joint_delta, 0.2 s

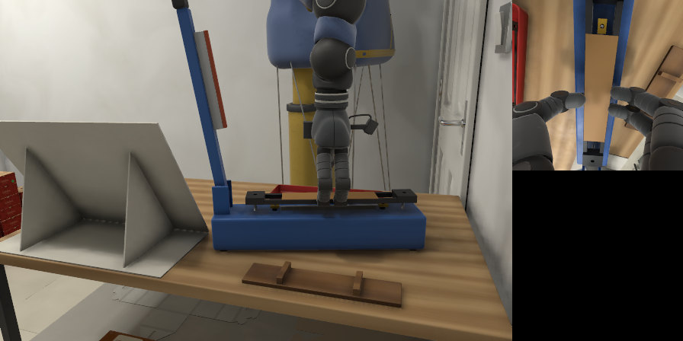R joints 19 99 -60 87 -51 10 143, 377 -932 91, -2 0 -100, 53 -85 -2, 36, tips 0 -30 158, 15 28 159, -15 28 159. Torso joints 908. Base. Camera 694 -1597 356, -57 78 -27, 81 58 -4

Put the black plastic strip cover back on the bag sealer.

R499497499498502498499485t500511495i500492497m500491497 B500500500
